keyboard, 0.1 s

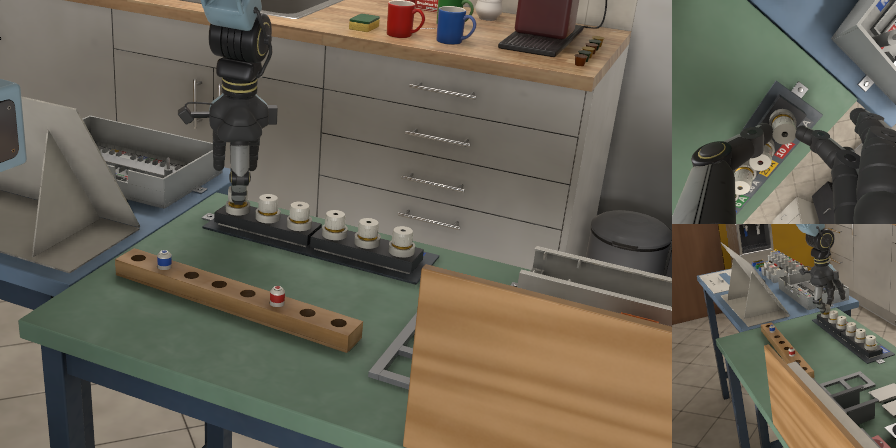R -138 662 1548, -1 100 9, -14 -9 99, 28, tips 0 -26 175, 30 95 176, 0 25 178, -30 94 176. Camera 742, 2 43 90, 100 -5 0

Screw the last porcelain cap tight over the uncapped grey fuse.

> a1 w1 e11 j1 x15
